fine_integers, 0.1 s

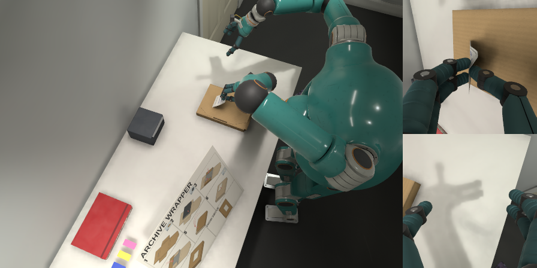R 433 -401 137, 55 9 -83, 17 -99 0, 105, tips 0 -62 145, 12 60 147, -12 60 147. L 406 -141 96, 60 -15 -79, -77 18 -62, 0, tips 0 7 144, 12 -7 146, -12 -6 146. Base. Camera 367 592 1239, 9 -43 -90, -99 -17 -2
43297,-40133,13715,-29462,-2484,-9037,10518,0,-6194,14542,1151,6046,14687,-1152,6022,14697,40570,-14086,9636,-16383,20703,-7192,0,0,680,14408,1151,-663,14576,-1152,-637,14602,0,0,0

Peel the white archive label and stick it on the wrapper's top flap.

43301,-40135,13712,-29483,-2503,-9027,10570,0,-6223,14537,1152,6100,14679,-1151,6055,14691,39324,-13781,8606,-16368,20702,-7184,0,0,244,14202,1151,-252,14386,-1152,-263,14423,2,1,0
